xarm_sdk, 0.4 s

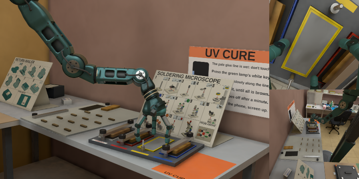R 521 -275 45, 0 0 -100, -48 87 0, 109, tips 0 -63 153, 55 32 153, -54 31 152. Base. Camera -106 -1392 467, 43 89 -18, 90 -43 2
arm.set_servo_cartesian([521.1, -274.5, 45.5, 179.9, -0.2, -151.0])
arm.set_gripper_position(629)
arm.move_thumb(0.0, -63.3, 152.6)
arm.move_index(54.6, 31.5, 152.6)
arm.move_middle(-54.3, 31.3, 152.4)
base.move(0.0, 0.0, 0.0)

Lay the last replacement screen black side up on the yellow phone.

arm.set_servo_cartesian([520.0, -218.5, 93.1, 180.0, -0.1, -157.6])
arm.set_gripper_position(562)
arm.move_thumb(0.0, -55.3, 152.6)
arm.move_index(50.6, 29.5, 152.6)
arm.move_middle(-50.3, 28.3, 152.4)
